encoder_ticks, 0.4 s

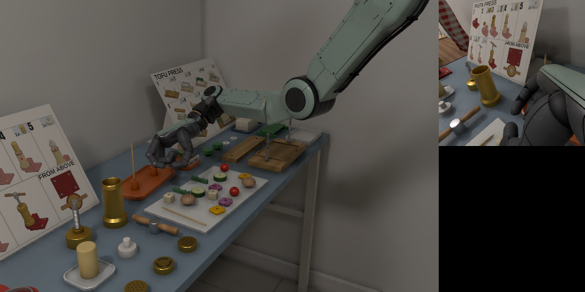R joints 21 30 54 55 -86 -36, 645 2 93, -30 64 -71, 91 42 -1, 5, tips 22 39 128, 24 74 131, 8 53 89, -13 48 79. Torso joints 720. Camera 38 876 577, 43 -83 -36, -89 -46 0
2293,2385,2660,2677,1069,1640,5,22,39,128,24,74,131,8,53,89,-13,48,79,720

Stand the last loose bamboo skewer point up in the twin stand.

2249,2364,2732,2601,1012,1544,5,22,39,128,24,73,131,8,53,89,-13,48,79,720
